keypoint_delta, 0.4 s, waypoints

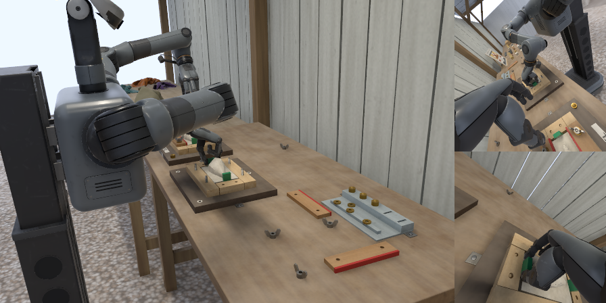R -82 477 1308, 2 100 -2, 99 -1 12, 10, tips 17 27 123, 25 62 124, 6 45 63, -14 43 57. L -173 300 1560, 1 100 0, -36 0 93, 71, tips 16 -3 123, 27 -90 125, 6 -90 125, -13 -40 66. Base. Camera 542, -2 32 95, 100 6 0

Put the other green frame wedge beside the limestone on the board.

R500501500496499500505499501t500498500i500503500m500500500r500500500 L500500500499500504502500496t500500500i500500500m500501500r500500500 B500500500
